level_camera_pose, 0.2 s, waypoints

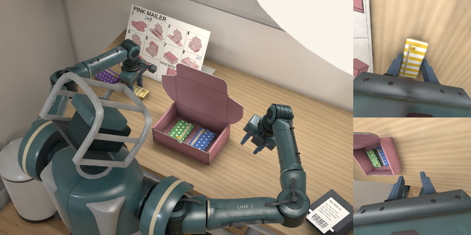R 173 1429 1171, -35 91 20, 78 40 -48, 40. L -234 1562 1581, 0 100 0, -52 0 -85, 47. Base. Camera 2340, -3 74 67, 100 5 0
R543857543465591520578540452040 L442890645500600500448500415047 B500500500

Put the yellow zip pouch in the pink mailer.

L442887645500600500449500414044
